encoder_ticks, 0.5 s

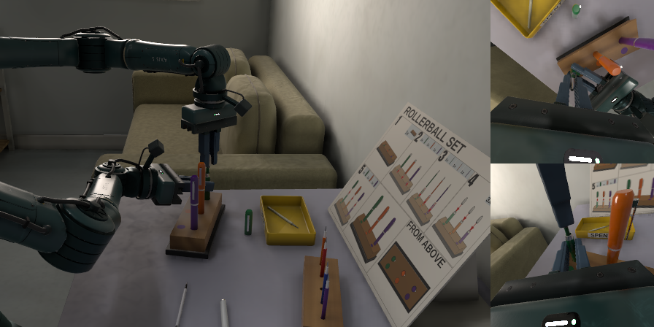R joints 55 -7 -94 73 -25 -72 -85, 549 158 79, 96 18 -19, 19 -98 2, 13. L joints 85 28 -82 75 -96 94 161, 554 160 137, 0 0 -100, -90 -44 0, 11. Torso joints 325. Base. Camera 353 -808 548, 26 88 -39, 96 -26 5
2678,1968,979,2878,1769,1231,1079,13,3011,2371,1115,2896,956,3120,3885,11,325,0,0,2048

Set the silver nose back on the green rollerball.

2678,1969,979,2879,1770,1229,1076,0,3006,2377,1114,2918,955,3118,3901,0,325,0,0,2048
